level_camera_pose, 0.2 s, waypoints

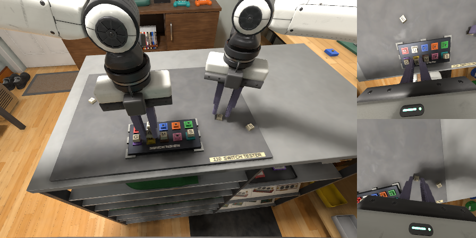R 128 363 317, 0 100 0, 96 0 -28, 26. L -75 344 226, 2 100 0, 99 -2 12, 17. Base. Head 0 52. Camera 411, 0 79 62, 100 0 0
R532591329500600500596500472026 L481586306502600500599498512017 B500500500 E500500

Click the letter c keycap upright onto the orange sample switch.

R532594329500600500596500473026 L481587306516599503598483511000 E497499
